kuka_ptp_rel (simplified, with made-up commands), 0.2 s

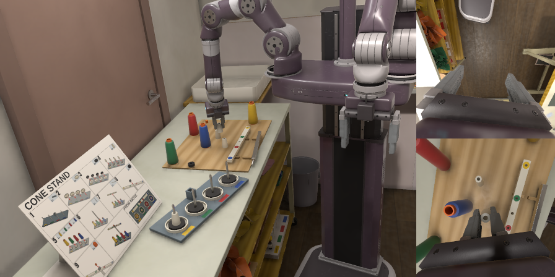R joints 91 34 55 88 -118 18 -9, -7 -532 114, -28 -20 -94, -59 81 1, 23. L joints -1 26 8 103 0 42 1, 457 180 347, 0 0 -100, 0 100 0, 94. Torso joints 890. Base. Camera 1331 353 795, -74 -53 -42, -52 84 -13

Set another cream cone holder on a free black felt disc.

R: PTP_REL {A1 -9.19, A2 0.78, A3 -2.66, A4 2.47, A5 8.09, A6 0.65, A7 1.14}
R: GRIP(18.1)
L: PTP_REL {A1 -0.06, A2 -0.01, A3 -0.01, A4 0.02, A5 -0.03, A6 0.00, A7 0.08}
